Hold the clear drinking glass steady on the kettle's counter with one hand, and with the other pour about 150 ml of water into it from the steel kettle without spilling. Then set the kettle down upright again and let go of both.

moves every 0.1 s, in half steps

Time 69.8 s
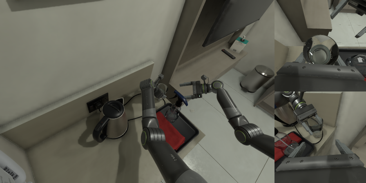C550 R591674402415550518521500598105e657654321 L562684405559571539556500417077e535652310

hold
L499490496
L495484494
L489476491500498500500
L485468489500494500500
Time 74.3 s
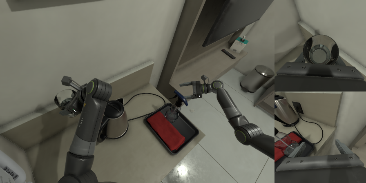C550 R591674402415550518521500598105e658653321 L441631335432571518525500597077e471626260

L447530453500468503500
L447536453499468501500
L450542453500468500500
L453544454500470500500
L456548454500472500500
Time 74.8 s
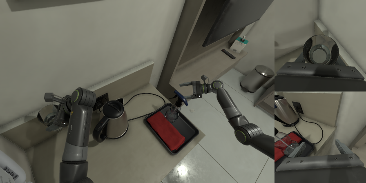C550 R591674402415550518521500598105e658653321 L424644321430571494492500600077e471627255

L458552457501474501500
L463556458500476500500
L467560460500480500500
L472562460500482500500
L477564462500484500500
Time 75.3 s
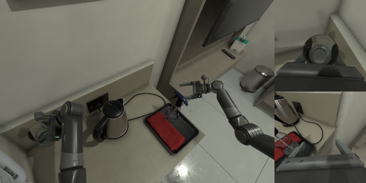C550 R591674402415550518521500598105e658653321 L414662310433571479471500596077e472633252

L481566466501488501500
L483568469500492503500
L489564472500494500500
L493558477500496500500
L497548484
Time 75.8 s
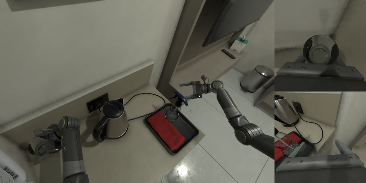C550 R591674402415550518521500598105e658653321 L409681303434571475465500594077e476641250

L501540489
L502530493
L503524497
L504514499
L503506497500500500533
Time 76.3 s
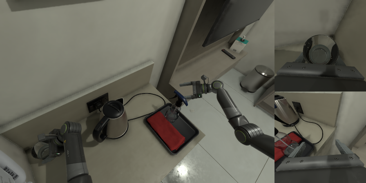C550 R591674402415550518521500598105e658653321 L409690302434571475465500594077e478645250

L503502497
hold
hold
hold
hold
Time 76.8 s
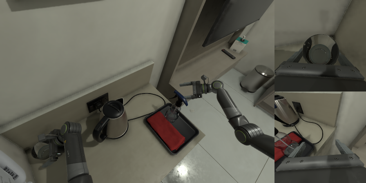C550 R591674402415550518521500598105e658653321 L409690302434571475465500594110e478646250

L503494497
L504488499
L507478499
L511460501
L513444502501498501500
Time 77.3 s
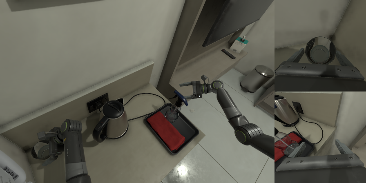C550 R591674402415550518521500598105e658653321 L411684303434571475465500594110e477644249

L515434502501496501500
L517436504500494500500
L511458501
hold
hold
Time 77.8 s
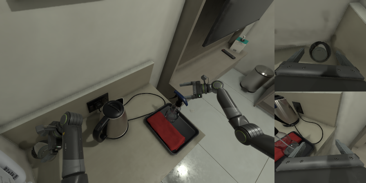C550 R591674402415550518521500598105e658653321 L413673304435571473462500592110e474638249

hold
hold
hold
hold
L504496499
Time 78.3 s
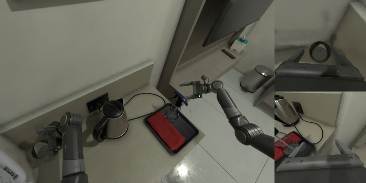C550 R591674402415550518521500598105e658653321 L413674303435571473462500592110e474638249

hold
hold
hold
L510464499500494500500
L516430499500488500500
